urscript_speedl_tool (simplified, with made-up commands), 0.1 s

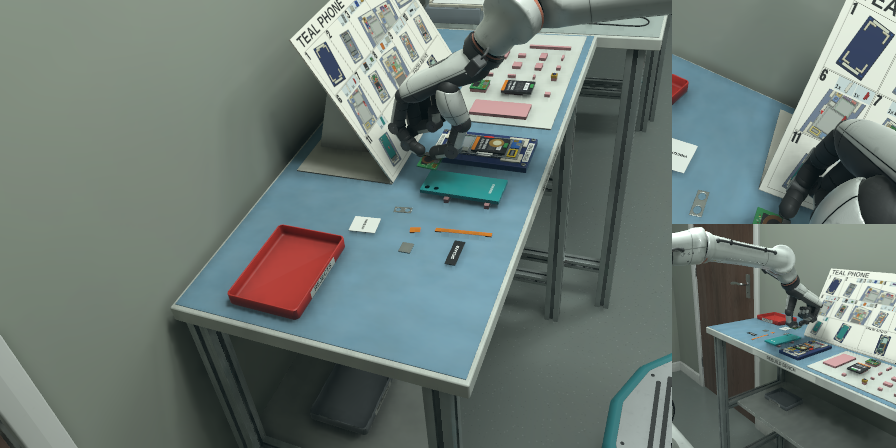R 59 663 971, -9 99 -14, -83 1 55, 0, tips 24 52 155, 26 81 156, 10 64 89, -15 60 80, -31 60 72. Base. Camera 710, -9 63 77, 99 15 0

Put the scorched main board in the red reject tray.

speedl(in_tool([0.230, 0.002, 0.039, 0.00, -0.01, 0.04]), a=5)
rq_move(254)
set_thumb([0.000, 0.000, 0.000])
set_index([0.000, 0.000, 0.000])
set_middle([0.000, 0.000, 0.000])
set_ring([0.000, 0.000, 0.000])
set_little([0.000, 0.000, 0.000])
set_base([0.000, 0.000, 0.00])
